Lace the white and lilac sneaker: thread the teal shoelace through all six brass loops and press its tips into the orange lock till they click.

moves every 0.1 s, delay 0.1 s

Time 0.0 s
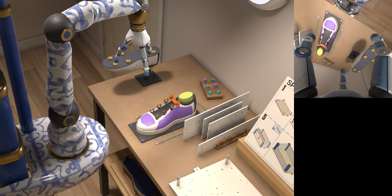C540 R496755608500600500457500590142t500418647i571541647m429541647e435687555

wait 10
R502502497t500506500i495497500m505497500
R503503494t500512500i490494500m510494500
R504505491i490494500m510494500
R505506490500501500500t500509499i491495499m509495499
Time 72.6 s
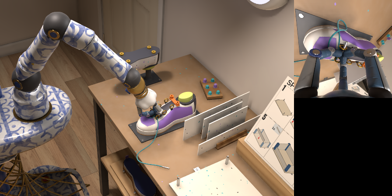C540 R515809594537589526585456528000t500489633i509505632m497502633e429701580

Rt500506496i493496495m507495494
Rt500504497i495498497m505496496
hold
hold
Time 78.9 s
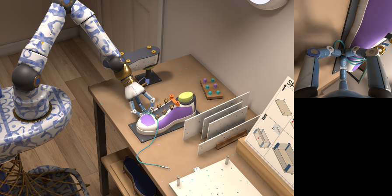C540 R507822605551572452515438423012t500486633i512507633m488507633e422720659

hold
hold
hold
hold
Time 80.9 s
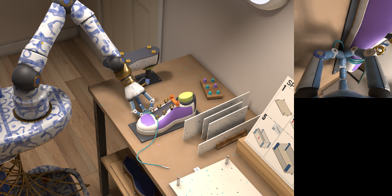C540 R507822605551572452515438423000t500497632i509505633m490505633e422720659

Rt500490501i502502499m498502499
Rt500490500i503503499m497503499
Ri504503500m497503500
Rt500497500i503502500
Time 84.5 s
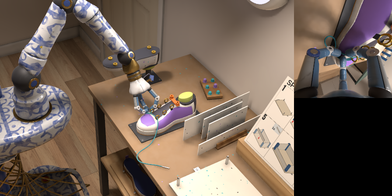C540 R508816602538583458530447421013t500486632i513508632m488507632e428705634

R501501499
Rt500503500i498499500m501499501
Rt500505500i497498500m503498501
Ri497498501
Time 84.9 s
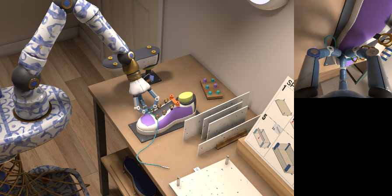C540 R508816602538583458530447421010t500487632i512507632m489506631e428705634

Rt500505500i497498501m503498501
Rt500505500i496498500m503498501
Rt500505500i496498500m503498501
Rt500505500i496497500m504498501
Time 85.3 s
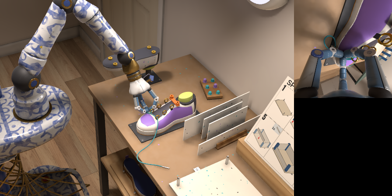C540 R508816602538583458530447421001t500493633i508505632m492504632e428705634

Rt500505500i496497500m504498501
R502502499t500506499i495497499m504498500
R502502499i495497499m500500499
Ri494496499m500500499
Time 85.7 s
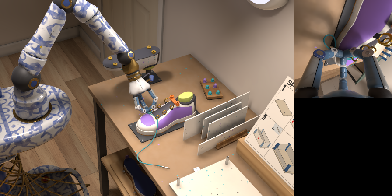C540 R508815602538583458530446421000t500495635i507504634m493504634e428705634

hold
Rt500505496i495497496m505497497
R502502498501500501500t500509493i491494492m509494493
R500500499502500502500t500512491i487492488m513492490
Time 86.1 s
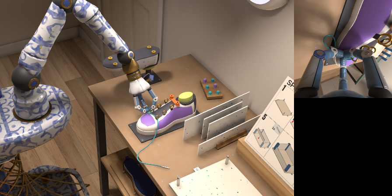C540 R508815602538583458530447421000t500495635i506504634m493505633e428705634

R499496501504500502500t500512491m513492490e499492482
R497491503506499503500
R496488505507499503500
R496489506506499503500
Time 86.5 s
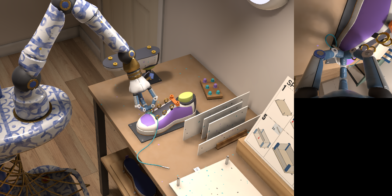C540 R507813603535587464533453418000t500496634i505505634m494505633e428702628

R497491505505500503500
R498495502504500502500
Rt500505495i493494494m507495495
R500500500
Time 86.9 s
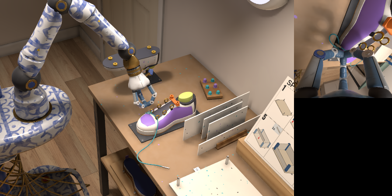C540 R506810605532590470535459416000t500496634i505505634m494505633e426699622

Rt500503496i495495495m505496496
Rt500502497i497497497m503498498
hold
R500500500500500501500i496498497m503499498
R498503503503499505500t500501497i499499497m501500498
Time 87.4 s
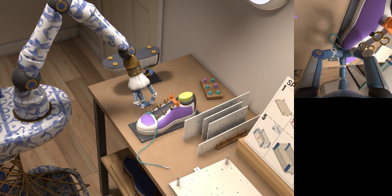C540 R506810605532590470535459416000t500493634i506504634m493504633e426699621

R497508507507498510500t500495498i503502498m497503499
R496512509511497515500t500492499i506504499m495504500
R496515510513497518500m495504501
R497519508513497517500
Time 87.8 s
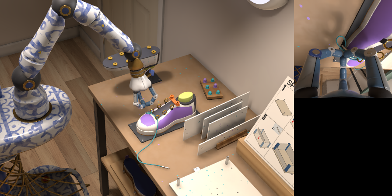C540 R504814608517596480543474413008t500488632i510506632m490506632e430700616

R499521505512498515500m498501500
R500522501509499512500
R501521498507500509500t500501500i500499500m500499500
R501518497504500505500
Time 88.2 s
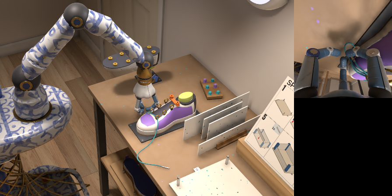C540 R503823610498600494548496412013t500485633i512508632m488508633e441707610

R501514498502500503500
R501510498
R501507499t500503500i498499500m503498500
R500504499t500505500i496498501m505497500
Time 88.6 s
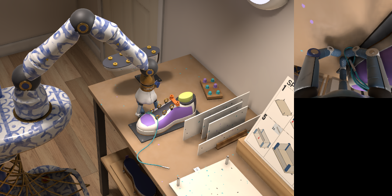C540 R503828610493600496548500412012t500486633i512506632m488507633e446711608

Rt500505500i497499501
Rt500505500i496499501m505497500
Rt500505500i496498501m505497500
Ri496498501
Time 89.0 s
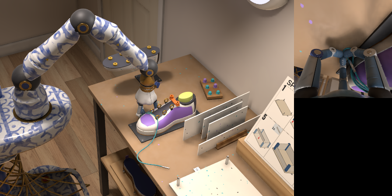C540 R503829610494600496548500412001t500492633i508504632m493504633e447712608

Rt500505500i495498500m505497499
Rt500501499i500500499m506497499
hold
Rt500504497i495498497m505497496
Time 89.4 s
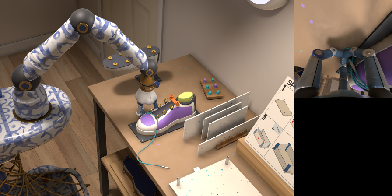C540 R503828609494600496548500412000t500493634i508504634m494503634e447711608

Rt500508495i490495493m508495492
Rt500511493i486493490m512493489
Ri486493490m513492489
hold
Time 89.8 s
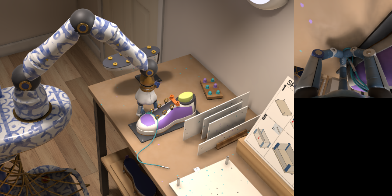C540 R503828609494600496548500412000t500494633i508504633m495503634e447711608

Rt500510493
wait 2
R497502501
R493502502
R488502501
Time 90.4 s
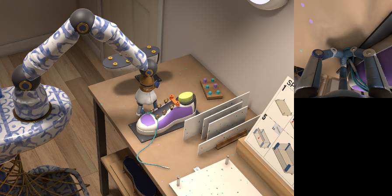C540 R503828610494600496548500412000t500494633i508504633m495504634e446711608

R484502499
R482502495
R481502492
R480502489
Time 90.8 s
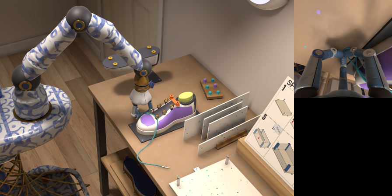C540 R497828608494600497548500412000t500494633i508504633m495504634e443708607

R480501488
R481501487
R483501486
R486501488
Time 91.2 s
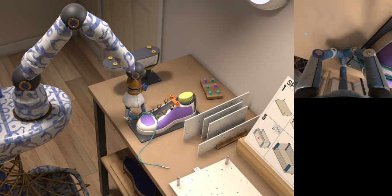C540 R489828603494600497548500412000t500494633i508504633m495503634e439705605

R489501490
R494501493
hold
hold
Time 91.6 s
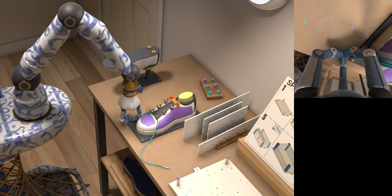C540 R486828600494600496548500412000t500494633i508504633m495503634e437703604

hold
R498499498502497498500
R496496497503493496500m513492488
R494492496503489495500
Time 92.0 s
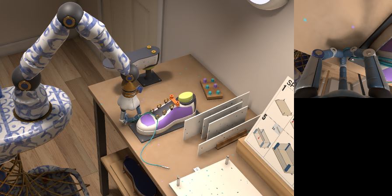C540 R486828600496600498551500414000t500494633i508504633m495503634e436703603

R493489493503487494500
R494489488503486494500
R496490483502487495500
R498493482502488496500
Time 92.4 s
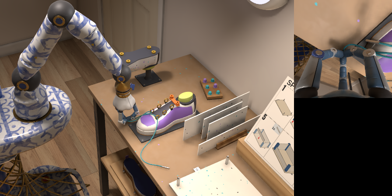C540 R483824596505600502566498425000t500494633i508504633m495503634e430698598

R500496481501490497500
R501498482501492498500i486492489
R502500486500494498500
R501500492t500506494i490495492m508495491
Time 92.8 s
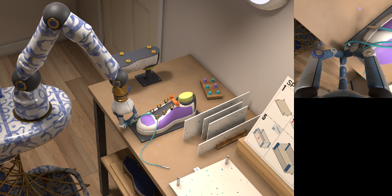C540 R484822589508600505576497435000t500494633i508504633m495503634e427697592

Rt500498498i498499497m499500496
Rt500492499i504503499m493503498
Rt500491500i505503500m493504499
Rt500492501i505504501m493505501
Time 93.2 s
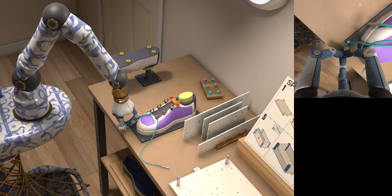C540 R484822588509599505577496436004t500490632i509505632m492504631e426697591

Rt500497501i503502501m497502501
hold
Rt500501500
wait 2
R500491502
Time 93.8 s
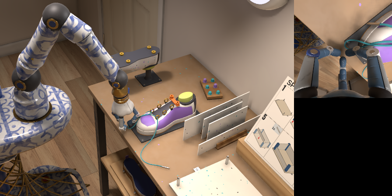C540 R484822588509599504577496436014t500485633i513508633m487507632e426697591

R501482503
R502476505499501499500
R504475508498502498500
R509477511495504496500
